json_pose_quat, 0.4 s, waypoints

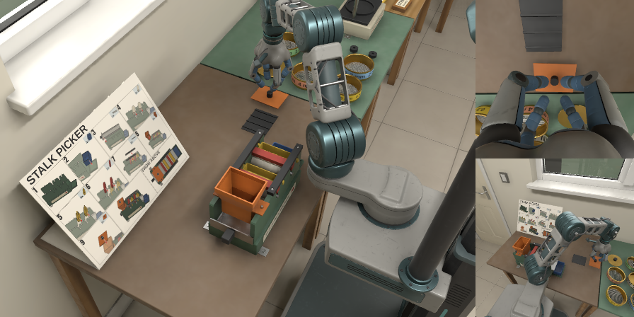R 535 -290 74, 0 0 -100, 70 -71 0, 37, tips 0 -28 157, 28 0 157, 0 28 157, -29 0 158. Camera 43 846 1115, 31 -58 -75, -88 -47 0
{"arm": {"position": [0.535, -0.290, 0.074], "rotation": [0.000, 0.926, 0.378, -0.002], "gripper": 0.037, "thumb": [0.000, -0.028, 0.157], "index": [0.028, 0.000, 0.157], "middle": [0.000, 0.028, 0.157], "ring": [-0.029, 0.000, 0.158]}}

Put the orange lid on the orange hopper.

{"arm": {"position": [0.534, -0.289, 0.046], "rotation": [0.000, 0.930, 0.367, -0.002], "gripper": 0.036, "thumb": [0.000, -0.026, 0.157], "index": [0.026, 0.000, 0.157], "middle": [0.000, 0.026, 0.157], "ring": [-0.026, 0.000, 0.158]}}
